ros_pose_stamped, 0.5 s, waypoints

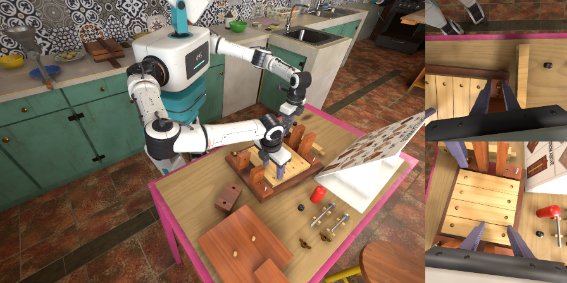R 552 -193 71, 18 27 -95, 83 -56 0, 64. L 555 42 76, 0 0 -100, 39 92 0, 32. Base. Camera 533 -749 678, -29 68 -68, 92 40 1
right_pose: {position: {x: 0.5523, y: -0.1934, z: 0.0711}, orientation: {x: -0.871, y: -0.464, z: -0.145, w: 0.077}}
right_gripper: {position: 0.0637}
left_pose: {position: {x: 0.5549, y: 0.0423, z: 0.0760}, orientation: {x: 0.199, y: 0.980, z: -0.002, w: 0.002}}
left_gripper: {position: 0.0317}
base: {forward: 0.0000, left: 0.0000, turn_left: 0.000}

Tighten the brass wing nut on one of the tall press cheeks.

right_pose: {position: {x: 0.5512, y: -0.1962, z: 0.0632}, orientation: {x: -0.871, y: -0.465, z: -0.140, w: 0.075}}
left_pose: {position: {x: 0.5653, y: 0.0452, z: 0.0689}, orientation: {x: 0.263, y: 0.965, z: 0.001, w: 0.001}}
base: {forward: 0.0000, left: 0.0001, turn_left: 0.001}
